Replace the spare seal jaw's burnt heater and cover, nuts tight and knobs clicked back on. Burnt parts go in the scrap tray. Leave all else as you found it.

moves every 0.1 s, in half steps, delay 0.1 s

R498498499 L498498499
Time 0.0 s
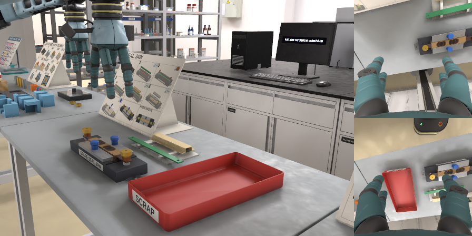C515 R468529422500600500454500589111t519434631i519566631m481566631r481434631e432486355 L424530513500600500546500411112t519566631i519434631m481434631r481566631e351492530

R498494499 L498494499
R498484499e501486504 L498484499e502486499
R496468499e501470504 L496468499e502470499
R496450499e501454504 L496450499e502454499
R496434499e500444506 L496434499e503442497
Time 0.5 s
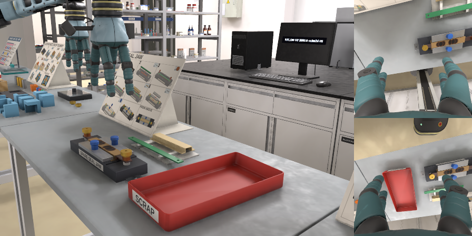C515 R468528422500600500454500589111t519434631i519566631m481566631r481434631e432485355 L425528513500600500546500411112t519566631i519434631m481434631r481566631e351490530

R496432499e500440506 L496434499e505440497
R498432499e500440506 L498434499e505440497
R498438499e501440504 L498438499e505442497
R498440499e501440504 L498440499e502442499
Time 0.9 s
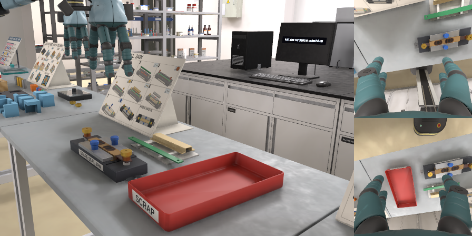C515 R468518422500600500454500589111t519434631i519566631m481566631r481434631e432476355 L424519513500600500546500411112t519566631i519434631m481434631r481566631e351481530

R498440499e501440504 L498440499e502440499
R496438499e501440504 L496440499e502440499
R496440499e501442504 L496440499e502442499
R496442499e501444504 L496440499e502444499
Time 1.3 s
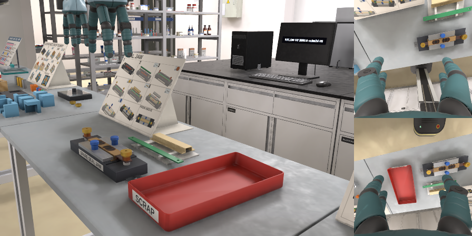C515 R468508422500600500454500589111t519434631i519566631m481566631r481434631e432465355 L424509513500600500546500411112t519566631i519434631m481434631r481566631e351470530

R498446499e501446504 L498444499e502446499
R498454499e503450503 L498454499e502450499
R498468499e503462503 L498470499e502464501
hold
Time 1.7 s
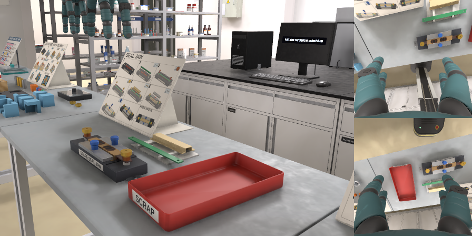C515 R468500422500600500454500589111t519434631i519566631m481566631r481434631e432457355 L424500513500600500546500411112t519566631i519434631m481434631r481566631e351462530

hold
hold
hold
R490512499500498500500t500503500i500497500m500497500r500503500 L495502494t500497500i500504500m500504500r500496500
R481526501500496500500t500512500i500488500m500488500r500512500 L493508488t500488500i500512500m500512500r500488500
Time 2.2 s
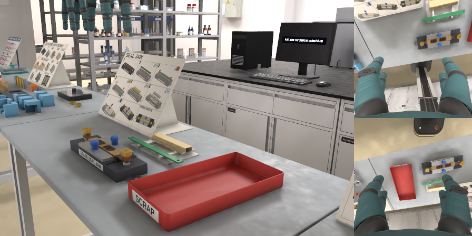C515 R468499422500600500454500589111t519434631i519566631m481566631r481434631e433456355 L424500513500600500546500411112t519566631i519434631m481434631r481566631e351461530

R468552501500486500500 L489520476t500488500i500512500m500512500r500488500
R457572504500474500500t500511500i500489500m500489500r500511500 L485532466t500489500i500511500m500511500r500489500
R451580504500462500500t500511499i500490499m500490499r500510499 L480546454t500489500i500511500m500511500r500489500
R450580506500454500500t500511500i500489500m500489500r500511500 L475556444499500502500t500489500i500511500m500511500r500489500
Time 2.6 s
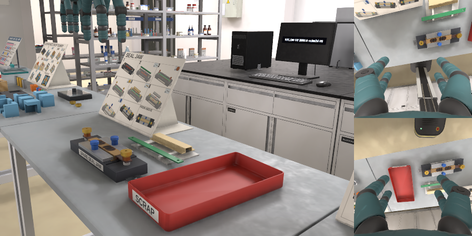C515 R465505423500600500449500586092t519446631i519554632m481554632r481446632e433458353 L424502511500600500546500411092t519554631i519446631m481446631r481554631e351462531

R452572506500448500500t500511500i500489500m500489500r500511500 L472564435t500489500i500511500m500511500r500489500
R456566506500446500500t500512500i500488500m500488500r500512500 L471568431497500503500t500489500i500511500m500511500r500489500
R459560504502446501500t500512500i500489500m500489500r500511500 L472570429t500489500i500511500m500511500r500489500
R459556504502446501500t500512500i500489500m500489500r500511500 L472570429497500503500t500489500i500511500m500511500r500489500
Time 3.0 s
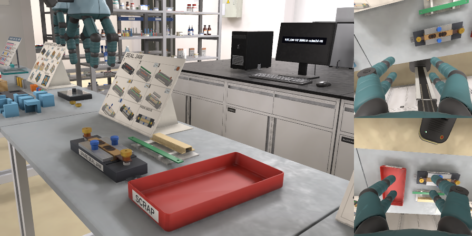C515 R458517424500600499429501571066t519460631i519542631m481542631r481458631e433462351 L420511502499600500546501411067t519541631i519458631m481458631r481542631e351466532

R461552505502446501500t500512500i500488500m500488500r500512500 L472570429497500503500t500488500i500512500m500512500r500488500
R461550503500446500500t500505500i500488500m500488500r500512500 L472570429496500505500t500495500i500512500m500512500r500488500
R461550503500446500500t500505500i500495500m500495500r500505500 L472570429496500505500t500494500i500505500m500505500r500495500
R461550503500446500500t500501500 L471570431496500505500t500499499i500502499m500502499r500498499
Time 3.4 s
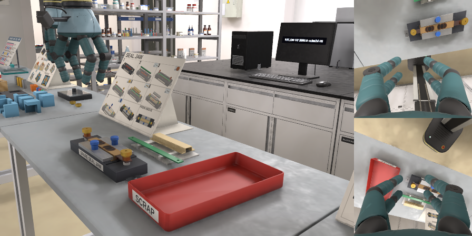C515 R452525424500600500412500548039t519473631i519529631m481529631r481471631e434466350 L416522491497600499546500411041t519528631i519471632m481471632r481529632e352470531

R461550503500446500500t500509498i500489497m500489497r500511497e503510505 L472570429t500490498i500512497m500512497r500488497
R462550501500446500500t500501499i500498499m500498499r500502499e503512505 L471570431496500505500t500499499i500502499m500502499r500498499
R462550501500446500500t500508498i500487497m500487497r500513497 L472570429t500491498i500514497m500514497r500486497
R460550500500446500500t500497501i500502501m500502501r500498501 L472570429496500505500t500503501i500497501m500497501r500503501e527526479
